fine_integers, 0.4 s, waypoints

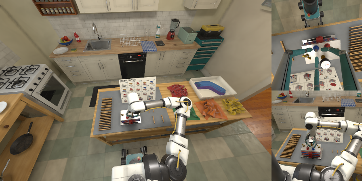R 429 -22 175, 3 4 -100, 64 76 5, 36, tips 0 -25 200, 21 12 200, -21 12 200. Base. Camera 88 -15 1001, 60 -7 -80, -11 -99 0
42908,-2231,17463,10713,29402,800,3565,0,-2469,20012,2069,1204,19980,-2080,1205,20005,0,0,0

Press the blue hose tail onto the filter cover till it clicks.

43894,-6766,22469,10714,29415,794,6024,0,-3650,20001,3181,1794,19979,-3194,1797,20004,1,44,-1
